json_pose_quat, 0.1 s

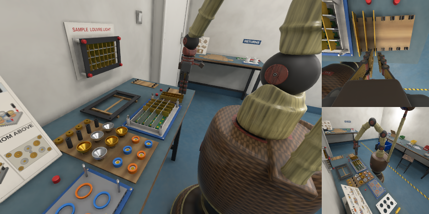R 424 -262 66, 0 1 -100, 24 -97 0, 13. Base. Camera 149 530 412, 41 -76 -50, -86 -50 7
{"arm": {"position": [0.424, -0.262, 0.066], "rotation": [0.003, -0.993, -0.119, -0.003], "gripper": 0.013}, "base": [0.000, 0.000, 0.000]}

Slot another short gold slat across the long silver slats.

{"arm": {"position": [0.424, -0.262, 0.056]}}
